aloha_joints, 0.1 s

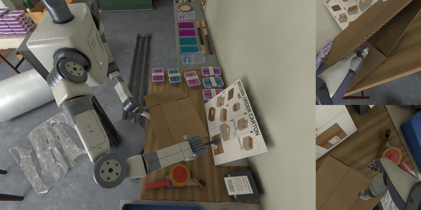R joints 39 60 -55 81 82 -75 94, 496 -360 927, -13 76 -64, 9 -63 -77, 85, tips 15 -4 124, 21 97 126, 4 97 126, -12 97 121, -27 96 106. L joints 1 -1 -67 84 -37 -67 77, 325 -127 784, 6 -9 -99, -100 1 -6, 30, tips 56 -104 75, 27 -144 97, 2 -155 100, -20 -145 98, -40 -123 85. Torso joints 853. Base. Camera 356 -630 1719, 2 56 -82, 99 -10 -5
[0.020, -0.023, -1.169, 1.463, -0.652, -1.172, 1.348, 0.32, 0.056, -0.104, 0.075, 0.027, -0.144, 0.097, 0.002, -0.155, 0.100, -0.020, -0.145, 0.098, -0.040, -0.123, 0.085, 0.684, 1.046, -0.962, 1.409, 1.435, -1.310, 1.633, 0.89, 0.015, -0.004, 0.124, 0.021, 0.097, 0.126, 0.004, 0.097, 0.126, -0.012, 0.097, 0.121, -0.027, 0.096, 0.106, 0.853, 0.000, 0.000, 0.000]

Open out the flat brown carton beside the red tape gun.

[0.044, -0.039, -1.181, 1.438, -0.581, -1.182, 1.332, 0.16, 0.057, -0.103, 0.075, 0.027, -0.144, 0.096, 0.005, -0.145, 0.110, -0.016, -0.138, 0.105, -0.040, -0.123, 0.085, 0.685, 1.053, -0.958, 1.399, 1.443, -1.313, 1.615, 0.89, 0.015, -0.004, 0.124, 0.021, 0.097, 0.126, 0.004, 0.097, 0.126, -0.012, 0.097, 0.121, -0.028, 0.098, 0.106, 0.852, 0.000, 0.000, 0.000]
